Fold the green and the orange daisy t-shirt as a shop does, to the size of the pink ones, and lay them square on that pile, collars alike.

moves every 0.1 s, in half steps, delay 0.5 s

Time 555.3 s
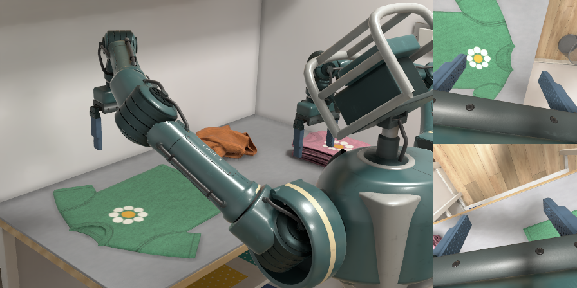C522 R566642597500600500423500436110e639599610 L451627561500600500423500436110e473585490

hold
R506498511500502500500
R513496530500508500500
R519494547500512500500
R521492557503512499500
R525492563503514499500
R529490569503516499500
R533490575503518499500e522506494
R533490580503520499500
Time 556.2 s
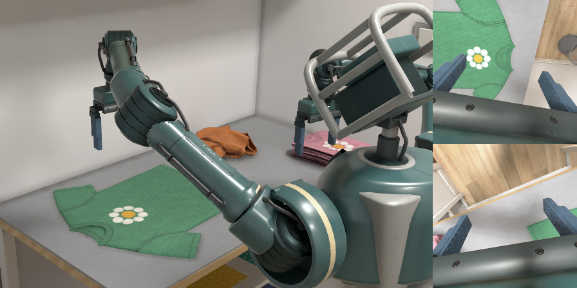C522 R568641601500600500421500439110e641600609 L451627561500600500423500436110e473585490

R534488582503520499500
R535488585503520499500
R536488588503520499500
R536488588503522499500
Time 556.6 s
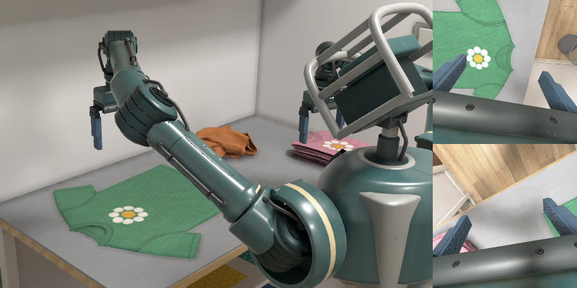C522 R574639615501600502414502448110e645603609 L451627561500600500423500436110e473585490

R536488588503522499500
R536488588503520499500e487490501
R534488587504520500500
R533486584505520498500
